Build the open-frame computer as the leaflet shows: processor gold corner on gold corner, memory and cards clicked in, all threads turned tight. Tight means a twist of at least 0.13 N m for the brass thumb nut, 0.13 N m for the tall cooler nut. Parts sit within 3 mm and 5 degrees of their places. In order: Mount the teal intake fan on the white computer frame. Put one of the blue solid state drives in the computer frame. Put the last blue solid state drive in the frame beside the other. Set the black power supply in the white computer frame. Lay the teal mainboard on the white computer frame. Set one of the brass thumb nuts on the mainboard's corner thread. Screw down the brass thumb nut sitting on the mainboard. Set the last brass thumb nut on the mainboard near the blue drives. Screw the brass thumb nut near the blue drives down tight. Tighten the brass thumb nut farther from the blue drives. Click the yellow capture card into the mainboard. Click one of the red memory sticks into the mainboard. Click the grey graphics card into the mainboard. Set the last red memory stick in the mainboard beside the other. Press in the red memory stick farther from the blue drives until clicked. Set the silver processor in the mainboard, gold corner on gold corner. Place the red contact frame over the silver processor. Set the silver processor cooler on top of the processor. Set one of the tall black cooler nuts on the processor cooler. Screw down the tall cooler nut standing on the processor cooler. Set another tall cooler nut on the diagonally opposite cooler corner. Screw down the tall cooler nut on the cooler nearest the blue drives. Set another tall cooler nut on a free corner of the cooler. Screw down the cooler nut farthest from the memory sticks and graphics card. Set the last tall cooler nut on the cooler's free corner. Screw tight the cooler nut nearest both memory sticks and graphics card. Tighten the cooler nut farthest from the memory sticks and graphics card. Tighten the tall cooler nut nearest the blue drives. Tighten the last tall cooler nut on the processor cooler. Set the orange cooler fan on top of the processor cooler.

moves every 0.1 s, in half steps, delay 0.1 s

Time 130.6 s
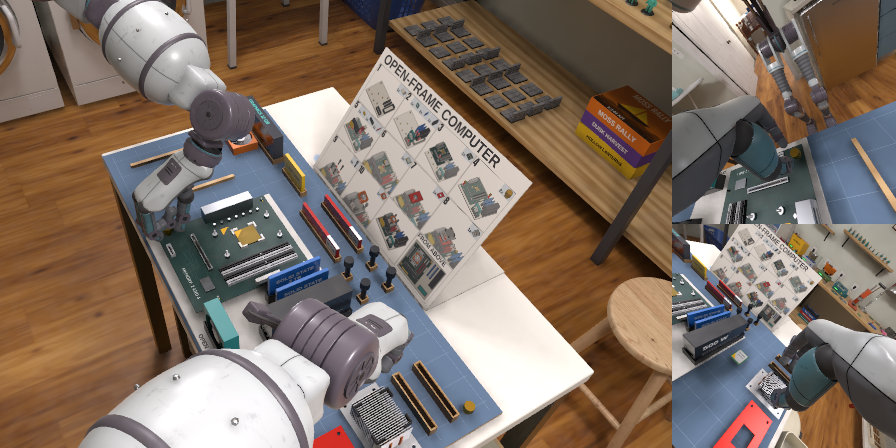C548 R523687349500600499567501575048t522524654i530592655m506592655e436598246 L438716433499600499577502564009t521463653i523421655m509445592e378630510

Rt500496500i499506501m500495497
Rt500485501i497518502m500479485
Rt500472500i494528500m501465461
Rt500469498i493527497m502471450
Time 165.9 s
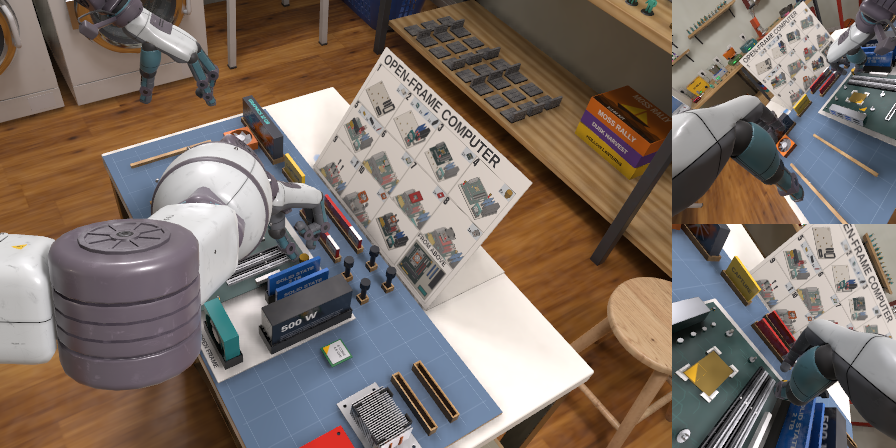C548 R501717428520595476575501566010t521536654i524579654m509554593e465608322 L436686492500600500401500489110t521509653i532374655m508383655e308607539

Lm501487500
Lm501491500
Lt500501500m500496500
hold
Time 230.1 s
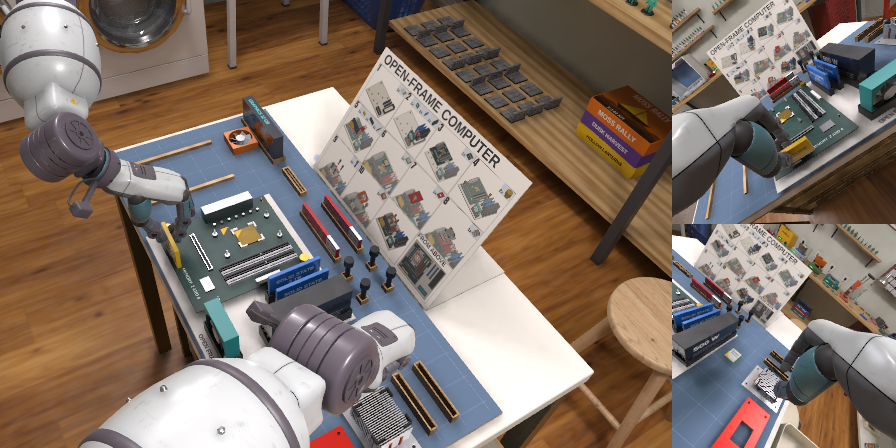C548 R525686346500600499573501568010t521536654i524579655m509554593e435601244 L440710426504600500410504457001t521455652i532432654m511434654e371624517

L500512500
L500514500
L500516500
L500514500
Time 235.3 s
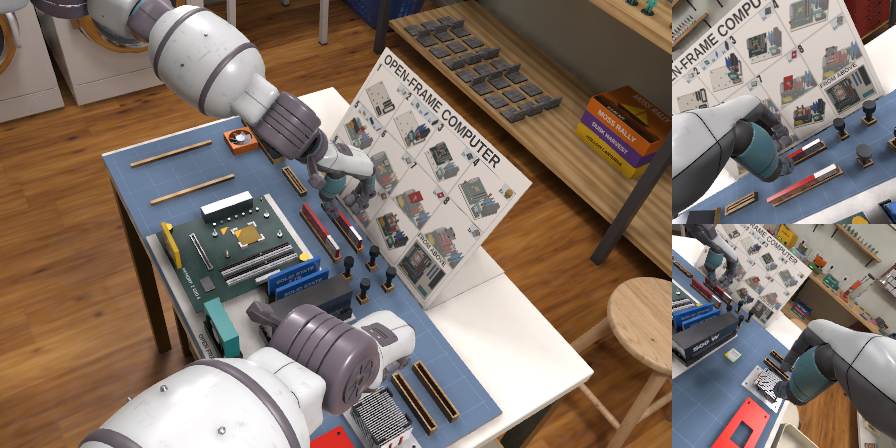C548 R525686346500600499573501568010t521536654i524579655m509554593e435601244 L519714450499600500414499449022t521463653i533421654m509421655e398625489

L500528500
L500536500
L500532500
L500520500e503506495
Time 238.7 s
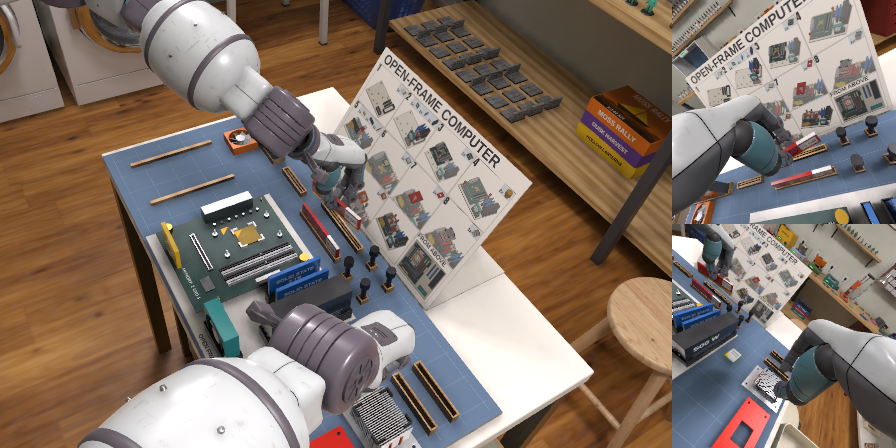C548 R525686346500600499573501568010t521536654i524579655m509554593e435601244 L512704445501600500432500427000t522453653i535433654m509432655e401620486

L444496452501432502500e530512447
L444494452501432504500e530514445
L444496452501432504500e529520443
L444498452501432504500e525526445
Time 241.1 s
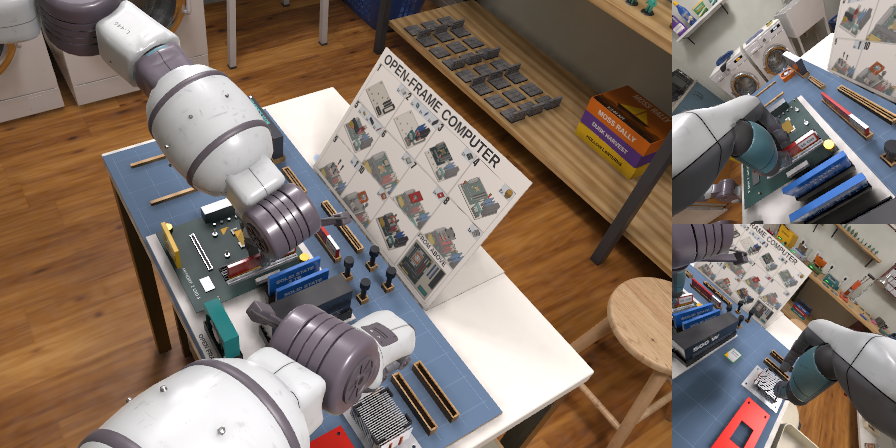C548 R525686346500600499573501568010t521536654i524579655m509554593e435600244 L482713418497600502544503410000t522453653i532431655m509433655e414622459

hold
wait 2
L500502500
L500506500499500498500t503466484
L500510500
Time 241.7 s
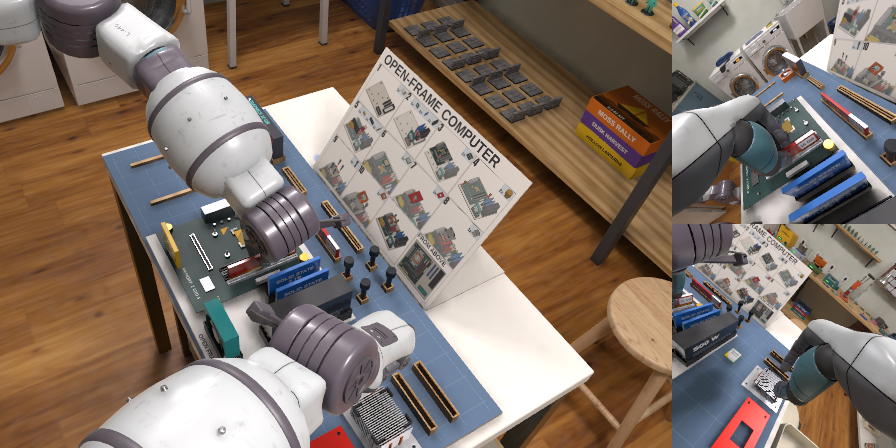C548 R525686346500600499573501568010t521536654i524579655m509554593e435601244 L483713418497600502544503410000t522453653i532431655m509433655e414622459

L500510500
L500510500
L500510500e498518501
L500508500e498520501
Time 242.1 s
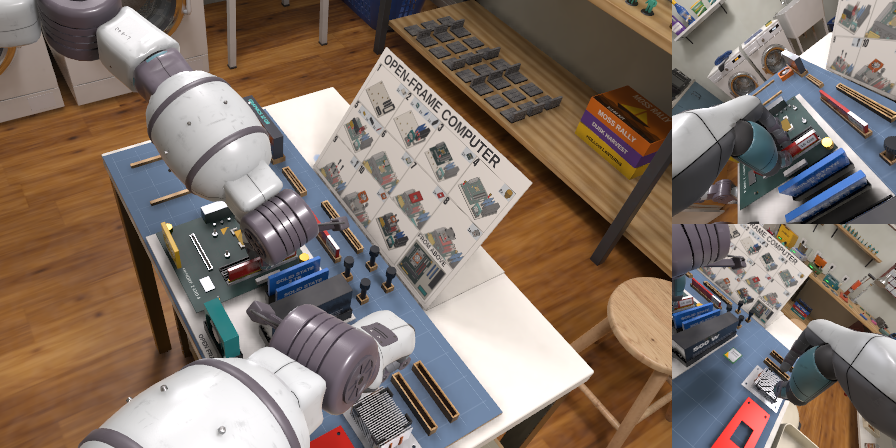C548 R525686346500600499573501568010t521536654i524579654m509554593e435600244 L483715419498600502544503410000t521453653i532431655m509433655e414624459

hold
hold
hold
L500508500
L500512500
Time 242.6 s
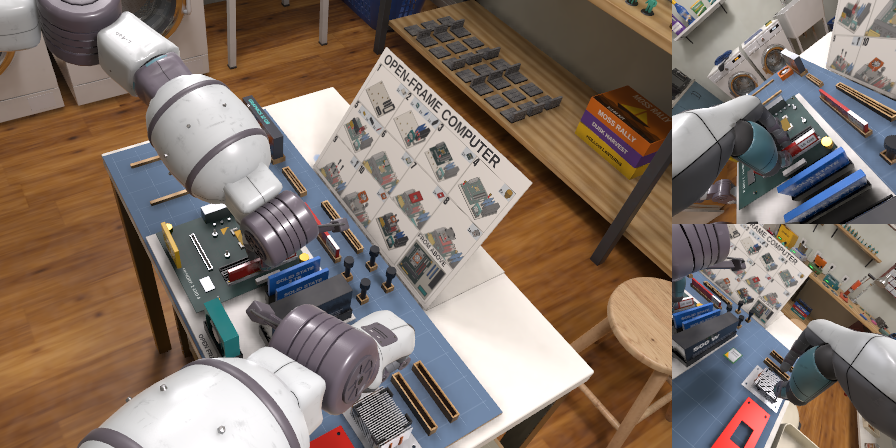C548 R525686346500600499573501568010t521536654i524579654m509554593e435600244 L483716418498600502544503410000t521453653i532431655m509433655e414626459

L500516500t502466485
L500520500
L500520500
Lt505465484i498518492
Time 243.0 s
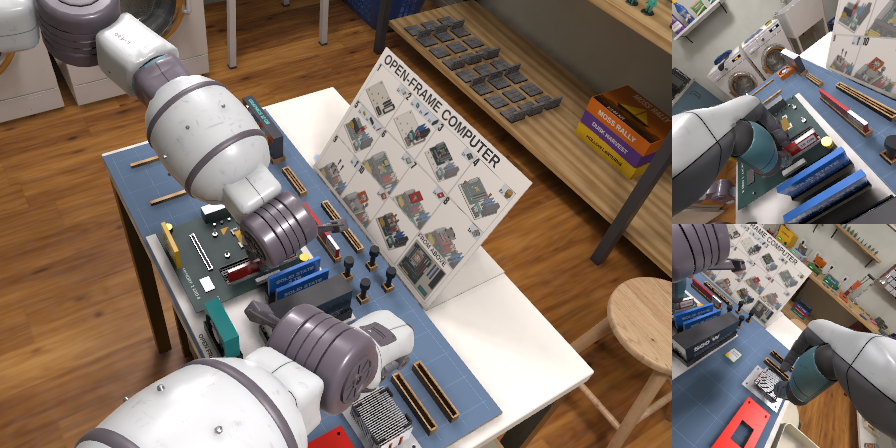C548 R524686346500600499573500568010t521536654i524579654m509554593e435600244 L483716419499600502544503410000t521453653i531431654m509433655e414626459

L500512500
L500506500
L500500500
L500496500
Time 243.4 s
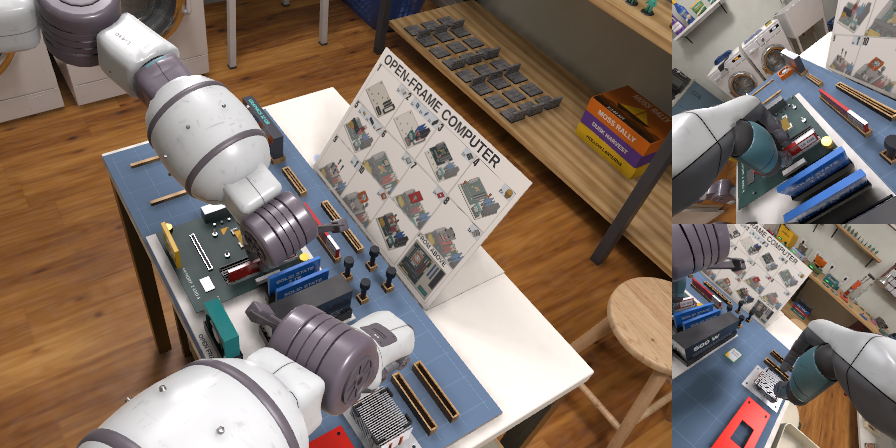C548 R525686346500600499573501568010t521536654i524579655m509554593e435600244 L483716418498600502544503410000t522453653i532431655m509433655e414626459

hold
L500496500
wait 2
L500498500t503473488i498514494m499515492
L500500500t501490497i500505498m500505498
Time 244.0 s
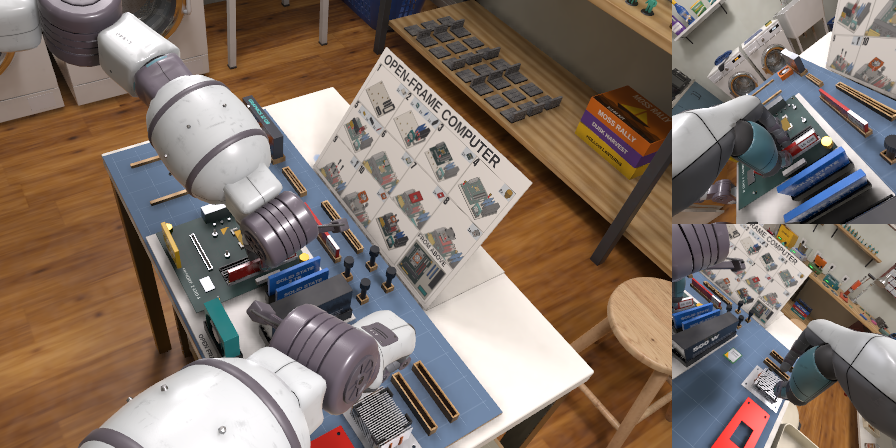C548 R525686346500600499573501568010t521536654i524579654m509554593e435600244 L483716418498600502544503410001t522453653i532431655m510433655e414626459

L500502500t500501500i500499500m499500500
Lm498499500
Li499499500
Lt500500499m500499500
Lt500502500i500497500m500497500
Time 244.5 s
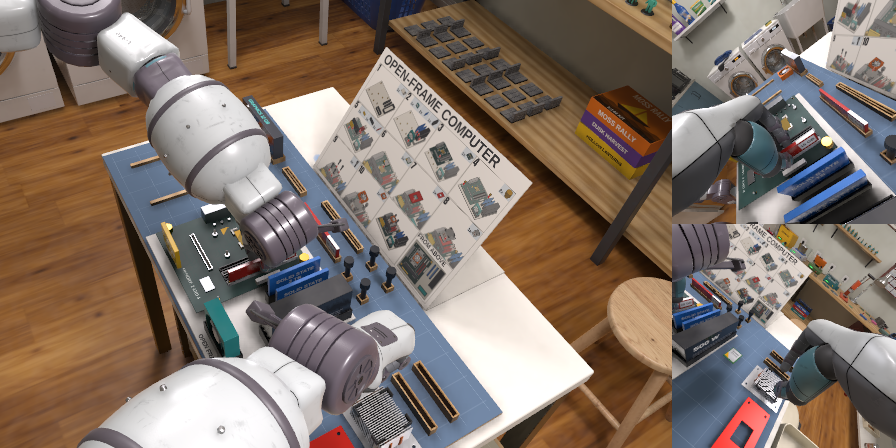C548 R525686346500600499573501568010t521536654i524579654m509554593e435600244 L483716418498600502544503410005t522455653i532429655m509431655e414626459

Lt500507500i500493500m500491499
Lt500508501i501492500m500490499
Lt500505500i501496500m500494499
Lt500501500
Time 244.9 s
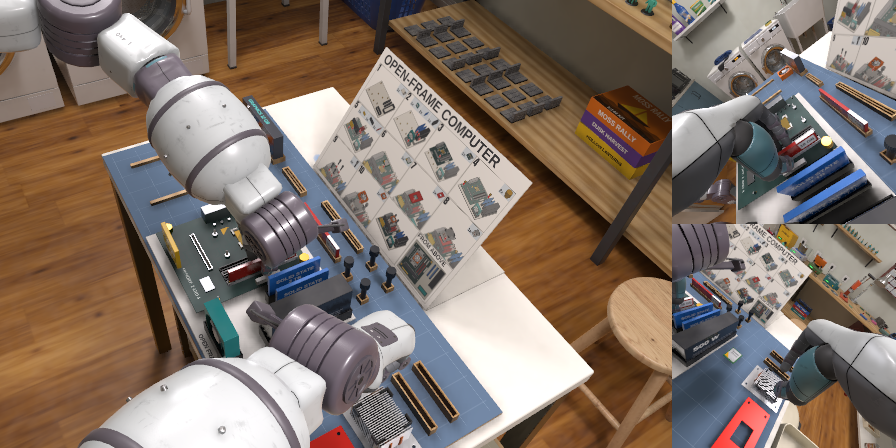C548 R525686346500600499573501568010t521536654i524579654m509554593e435600244 L483716418498600502544503410021t522463653i532422655m509422654e414626459

Li501501500
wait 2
L500486500t500504500i500496500m500496500
L501470502500502500500t500507500i500492500m500493500
L500448513500506500500t500509500i500490500m500491500
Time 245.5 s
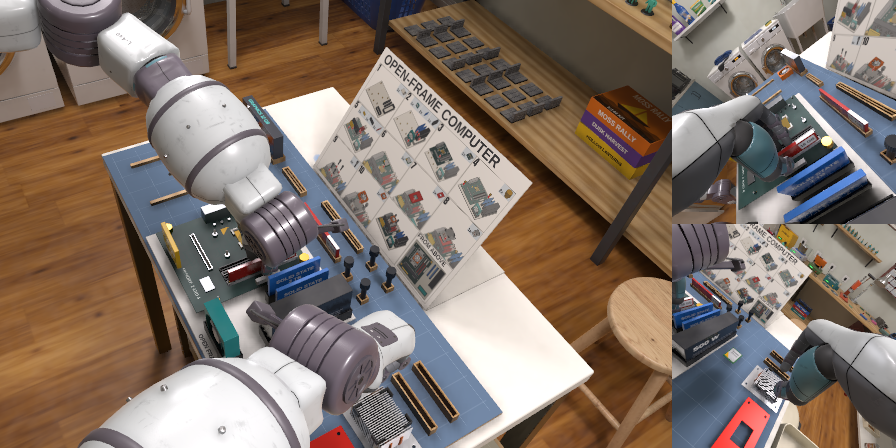C548 R525686346500600499573501568010t521536654i524579654m509554593e435600244 L483715418498600502544503410021t522463653i533422655m509421654e414626459

L496436530500514500500e494430535
L494446564500528500500i500497500e482410559
L492464594500542500500e465422585
L490478622499552502500e442448615
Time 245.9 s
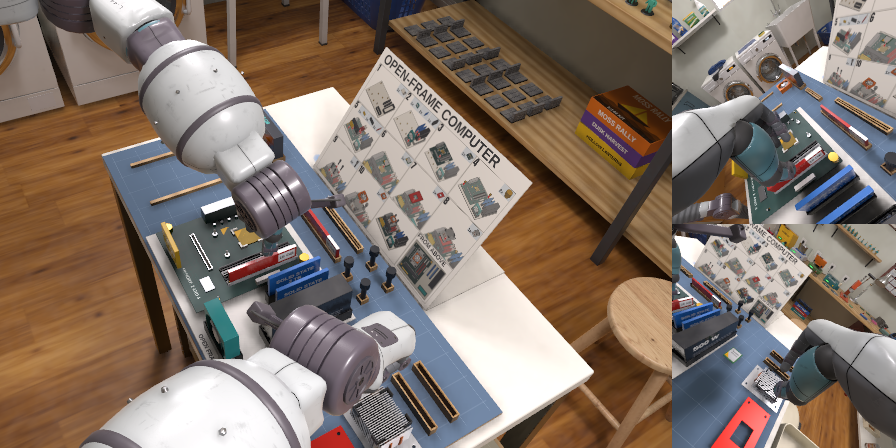C548 R525686346500600499573501568010t521536654i524579654m509554593e435601244 L482704425499600503533503406038t521471653i533412655m509412654e412613467

L490482636499558502500e427462628
L490484643498562501500e415462629
L490484643498562501500e402460627
L488482643498562499500e392462621
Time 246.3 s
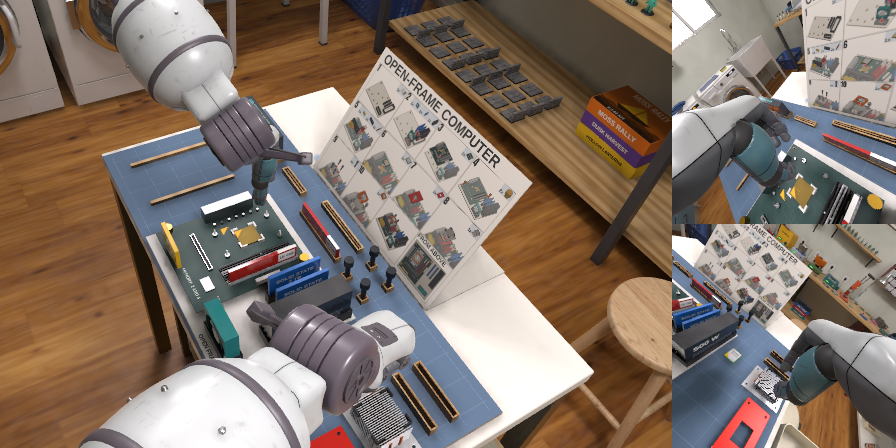C548 R525686346500600499573501568010t521536654i524579654m509554593e435601244 L479700456499600502486502401039t521471653i533412655m509412654e392601498

L487482641498562499500e385472613
L488482643498564499500e376476605
L490482645498562499500e375482593
L488486637498560499500e378498582
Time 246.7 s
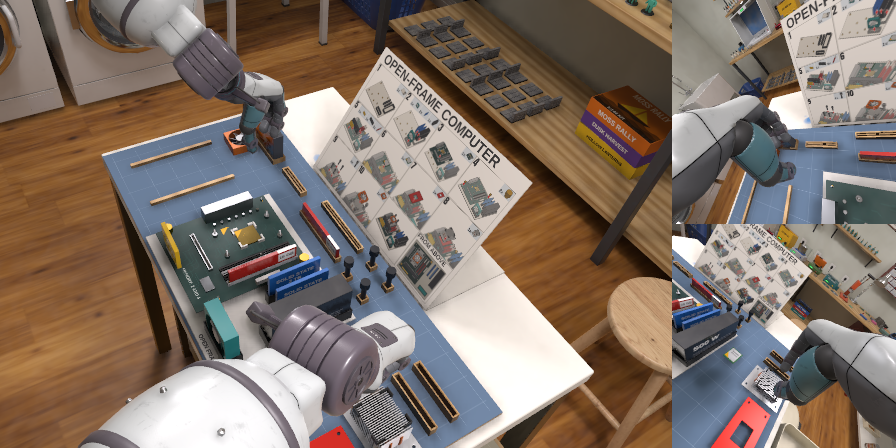C548 R525686346500600499573500568010t521536654i524579654m509554593e435601244 L476696482499600502448501414039t521471653i533412655m509412654e373596515

L491486626498556499500e392502565
L493494604498544499500e417504545
L496502578499532498500e444508529
L499528546499520498500e472522517
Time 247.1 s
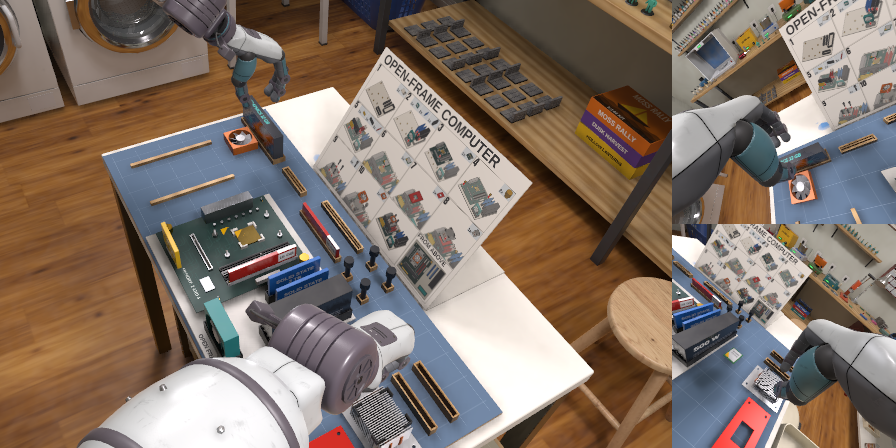C548 R524686346500600499573500568010t521536654i524579655m509554593e435601244 L473694510498600501417499444039t521471653i533412655m509412654e349596529

L500556523e497528505
L502556508499502498500
L502538501
L498524501
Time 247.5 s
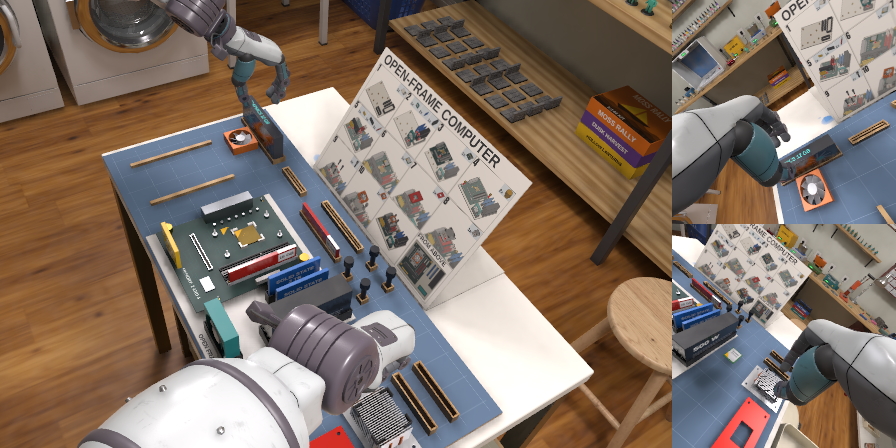C548 R525686346500600499573500568010t521536654i524579655m509554593e435600244 L473702514499600501414499449039t521471653i533412655m509412654e349600529

hold
hold
hold
hold
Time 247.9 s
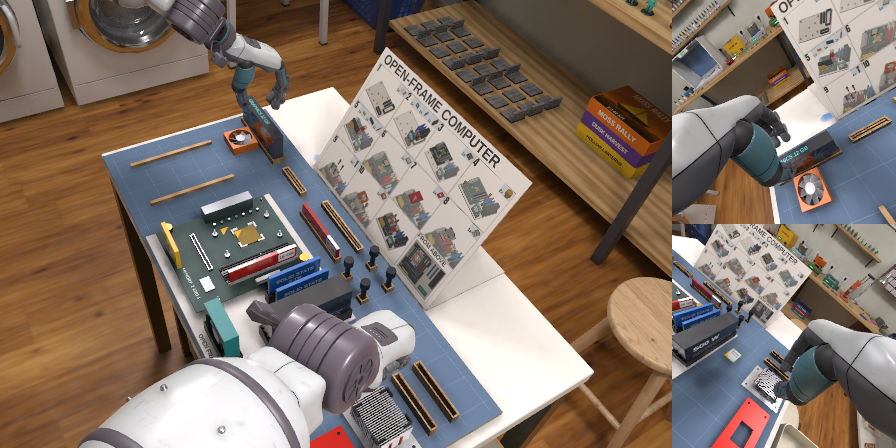C548 R525686346500600499573501568010t521536654i524579655m509554593e435600244 L473705514500600501414500449039t521471653i533412655m509412654e349602529

L499514498498500501500
L498526499
L498534501
L500530500
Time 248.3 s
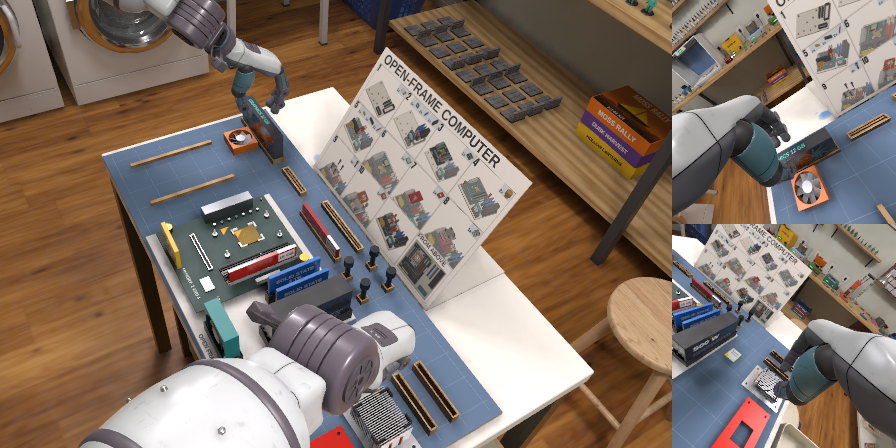C548 R525686346500600499573501568010t521536654i524579655m509554593e435600244 L473710514499600500414499449039t521471653i533412655m509412654e350605529

L500520500e506506498
hold
hold
hold
